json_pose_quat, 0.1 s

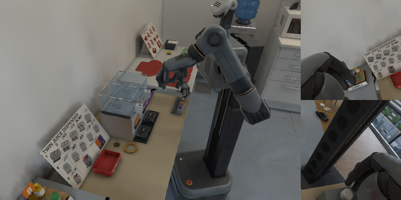R 102 -333 74, -2 7 -100, -32 94 7, 27, tips 17 25 124, 25 68 125, 6 68 125, -13 40 66. L 450 430 683, 9 -2 -100, -98 17 -9, 34, tips 16 -21 123, 26 -72 125, 6 -72 124, -13 -40 67. Base. Camera 644 1095 1115, -14 -79 -59, -99 17 1
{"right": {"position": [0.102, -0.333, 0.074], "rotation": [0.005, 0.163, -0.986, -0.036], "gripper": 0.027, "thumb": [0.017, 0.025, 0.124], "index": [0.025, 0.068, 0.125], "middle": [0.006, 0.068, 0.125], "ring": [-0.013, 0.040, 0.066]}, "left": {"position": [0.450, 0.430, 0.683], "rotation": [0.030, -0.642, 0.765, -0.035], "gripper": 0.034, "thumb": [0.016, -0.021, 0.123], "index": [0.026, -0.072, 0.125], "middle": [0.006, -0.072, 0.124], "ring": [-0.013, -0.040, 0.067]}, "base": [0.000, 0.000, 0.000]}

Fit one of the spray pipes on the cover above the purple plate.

{"right": {"position": [0.102, -0.333, 0.068], "rotation": [0.005, 0.164, -0.986, -0.035], "gripper": 0.019, "thumb": [0.017, 0.032, 0.122], "index": [0.025, 0.064, 0.124], "middle": [0.006, 0.064, 0.123], "ring": [-0.013, 0.040, 0.065]}, "left": {"position": [0.450, 0.431, 0.683], "index": [0.026, -0.072, 0.124], "ring": [-0.013, -0.040, 0.066]}}
